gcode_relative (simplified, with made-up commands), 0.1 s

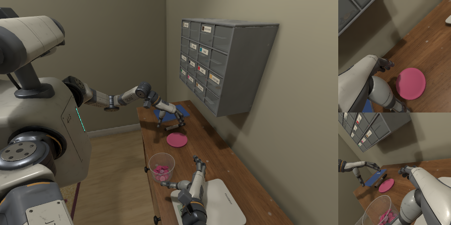R 406 -119 116, -30 90 -32, 93 36 12, 96, tips 15 -28 114, 21 121 115, 4 122 115, -13 123 112, -28 116 93. L 454 154 107, 8 -7 -99, -97 21 -9, 96, tips 15 12 123, 21 -106 124, 4 -106 125, -13 -107 122, -28 -104 102. Camera 272 -451 592, 23 80 -55, 96 -28 0

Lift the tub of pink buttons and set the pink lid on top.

T1 G91 G1 X-1.9 Y-0.8 Z-3.1 A-0.7 B0.6 C0.5 S96.0
T2 G91 G1 X0.6 Y-1.7 Z-6.1 A1.0 B0.8 C-0.6 S96.0
